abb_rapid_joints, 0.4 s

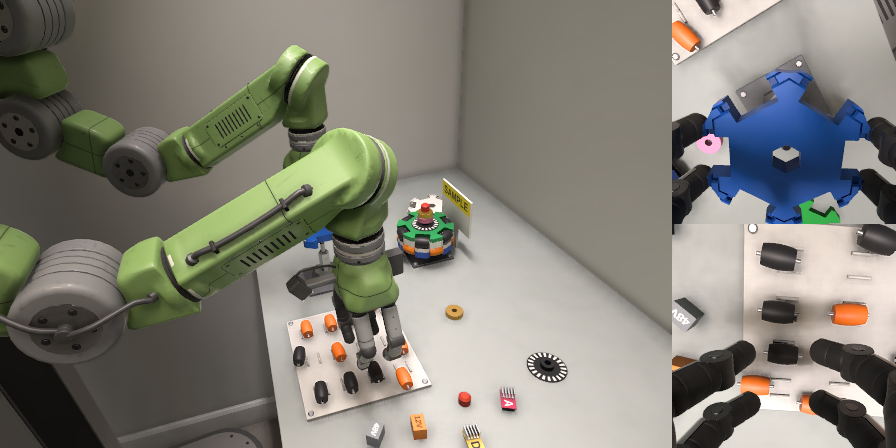R joints 3 -32 70 72 123 144 30, 424 -218 74, 0 0 -100, 0 100 0, 32, tips 18 -24 146, 18 24 146, -18 24 146, -18 -24 146. L joints -25 -15 64 68 107 163 95, 442 30 121, 0 0 -100, -81 59 0, 95, tips 18 57 148, 18 -54 147, -18 -54 147, -18 57 147. Torso joints 718. Base. Camera 285 -613 513, 24 83 -51, 94 -33 -10
T_ROB_R: MoveAbsJ [3.2,-31.8,70.3,72.4,123.1,143.5,30.0], vmax, fine, tool0;
T_ROB_R: g_MoveTo 32.4;
T_ROB_R: Set_thumb [18.4,-24.5,146.3];
T_ROB_R: Set_index [18.4,23.9,146.5];
T_ROB_R: Set_middle [-18.4,23.9,146.5];
T_ROB_R: Set_ring [-18.4,-23.9,146.5];
T_ROB_L: MoveAbsJ [-24.7,-14.5,64.5,68.2,106.5,163.3,95.3], vmax, fine, tool0;
T_ROB_L: g_MoveTo 95.4;
T_ROB_L: Set_thumb [18.4,57.3,147.8];
T_ROB_L: Set_index [18.4,-54.1,147.0];
T_ROB_L: Set_middle [-18.4,-54.2,147.1];
T_ROB_L: Set_ring [-18.4,56.9,146.6];
Set_torso [718.0];
Set_base [0.0,0.0,0.0];

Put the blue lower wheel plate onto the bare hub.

T_ROB_R: g_MoveTo 32.6;
T_ROB_R: Set_thumb [18.4,-23.9,145.5];
T_ROB_R: Set_index [18.4,24.2,146.6];
T_ROB_R: Set_middle [-18.4,24.2,146.6];
T_ROB_R: Set_ring [-18.4,-24.2,146.6];
T_ROB_L: MoveAbsJ [-24.8,-14.3,60.9,69.4,114.1,154.9,103.4], vmax, fine, tool0;
T_ROB_L: g_MoveTo 80.4;
T_ROB_L: Set_thumb [18.4,42.2,148.6];
T_ROB_L: Set_index [18.4,-27.8,146.0];
T_ROB_L: Set_middle [-18.4,-26.8,146.1];
T_ROB_L: Set_ring [-18.4,27.1,145.6];
Set_base [0.0,-0.1,0.0];
